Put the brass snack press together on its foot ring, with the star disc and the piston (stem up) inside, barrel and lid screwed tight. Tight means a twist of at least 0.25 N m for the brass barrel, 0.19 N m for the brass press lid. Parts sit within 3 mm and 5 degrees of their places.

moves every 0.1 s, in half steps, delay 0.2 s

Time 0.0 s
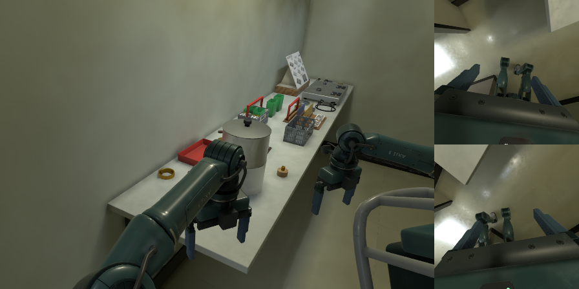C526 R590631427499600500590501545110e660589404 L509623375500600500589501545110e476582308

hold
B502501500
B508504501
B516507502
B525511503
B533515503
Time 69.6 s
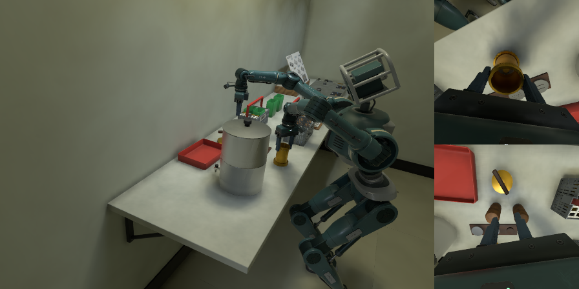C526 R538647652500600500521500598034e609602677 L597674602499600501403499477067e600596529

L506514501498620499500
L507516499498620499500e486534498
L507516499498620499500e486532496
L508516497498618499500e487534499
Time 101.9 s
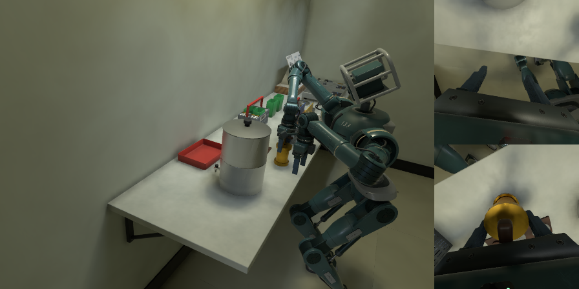C526 R595673603498600500437499422078e615585668 L596660530500600500556500583081e627618462

R504536500502508496500
R504534500502510496500
R504534500502516496500
R504534500502518496500
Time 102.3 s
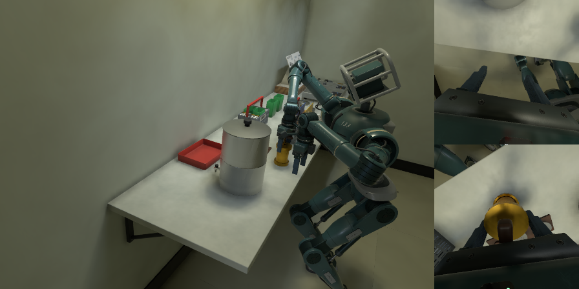C526 R595673603498600500434499425078e615585667 L596660530500600500556500583081e627618462

R498502499500496500500
hold
hold
R500502500
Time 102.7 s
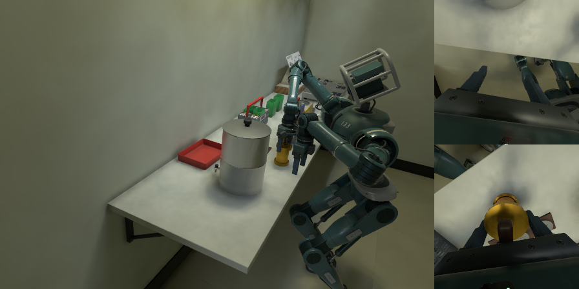C526 R595673603498600500433499425078e615585667 L596660530501600500556500583081e628618462

hold
R500502500500500500514
hold
R500500500
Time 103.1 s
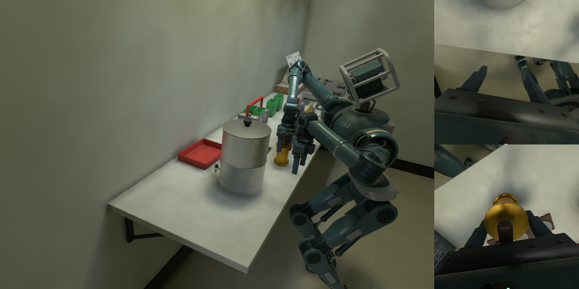C526 R595673603498600499433498425080e615585668 L596659530501600500556500583081e627618462

hold
hold
hold
R500474500500500500517 L500502500500500500529
R500442500
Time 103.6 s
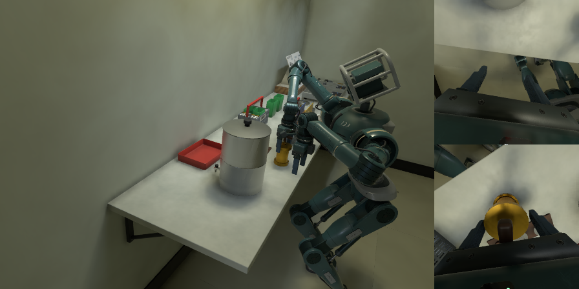C526 R595673603498600499433498425092e615585668 L596660530501600500556500583081e627618462

R498416499
R499406502
R503402508
R511406518 L500500500
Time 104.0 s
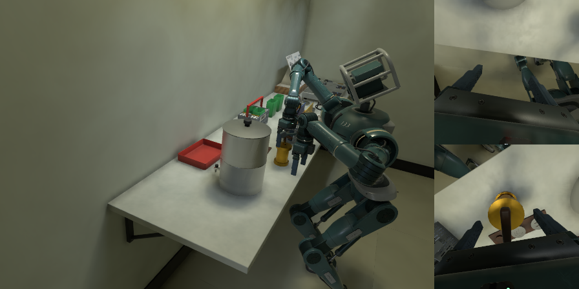C526 R595662603498600499433498425109e619582670 L596660530501600500556500583105e627618462

R525424540
R539444560
R540462562503500499500
R530472549e542502542
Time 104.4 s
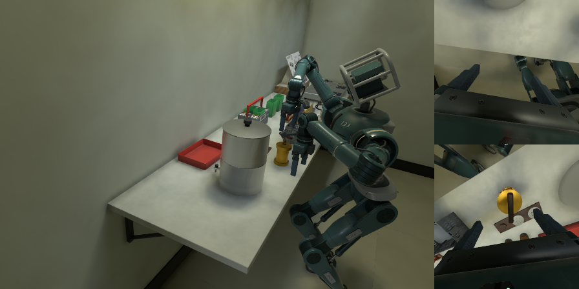C526 R598643607498600499433498425109e628578676 L596660530501600500556500583110e627618462

R516486527
R507496510
hold
R498500499500500500500
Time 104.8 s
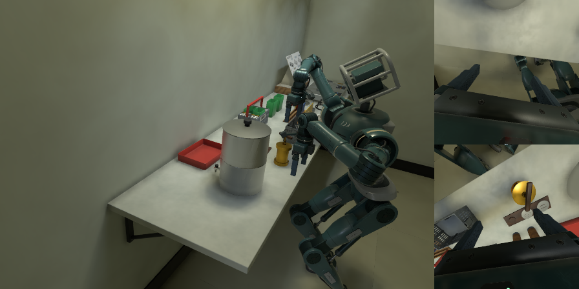C526 R604636618498600500434499425109e637579686 L596660530501600500556500583110e627618462

hold
R500502500
hold
hold
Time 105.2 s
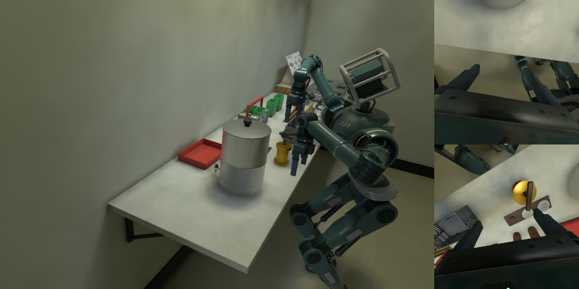C526 R604636618498600500434499425109e637579686 L596660530501600500556500583110e627618462

hold
hold
hold
hold
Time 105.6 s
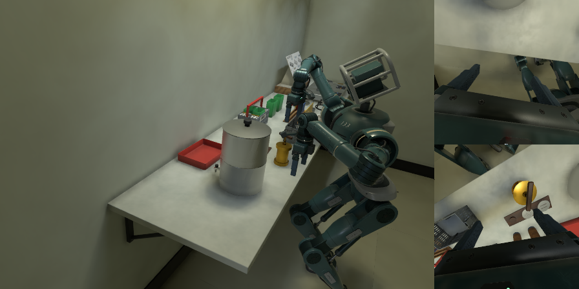C526 R604636618498600500434499425109e637579686 L596660530501600500556500583110e627618462

hold
hold
hold
hold
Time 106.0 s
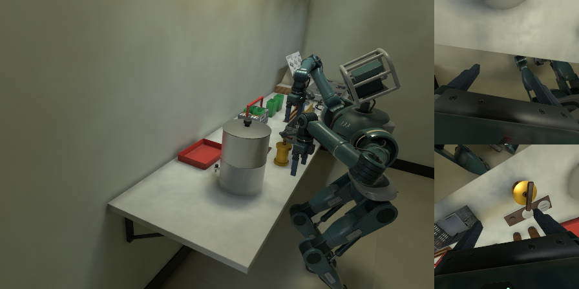C526 R604636618498600500434499425109e637579686 L596660530501600500556500583110e627618462

done
